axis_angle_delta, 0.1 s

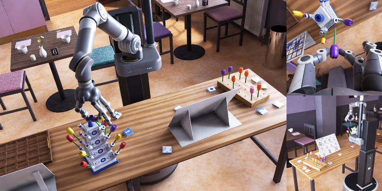R 656 -277 416, 8 -4 -100, 36 93 -1, 22, tips 0 -24 175, 30 95 176, 0 22 178, -30 95 176. Base. Camera 1730 -144 1296, -79 9 -60, 19 98 -10

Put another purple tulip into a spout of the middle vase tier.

position: 2.3 -4.9 -1.3; rotation: -0.05 0.27 -0.96 2.6; gripper: 0.7; thumb: 0.0 0.8 -0.3; index: 0.0 0.0 0.0; middle: 0.0 -1.4 -0.5; ring: 0.0 0.0 0.0
base: 0.0 0.0 0.0
